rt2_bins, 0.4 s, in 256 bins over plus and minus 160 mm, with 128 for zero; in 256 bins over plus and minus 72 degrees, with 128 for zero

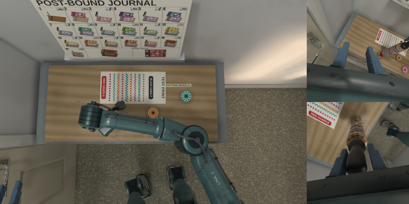R 494 92 338, -1 1 -100, -89 -45 1, 42. L 368 372 501, 72 -2 -69, -3 -100 0, 37. Base. Camera 409 -64 1185, 12 -4 -99, -28 -96 1

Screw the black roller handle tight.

0 128 128 128 128 128 218 157 128 128 128 128 128 128 169 128 128 128
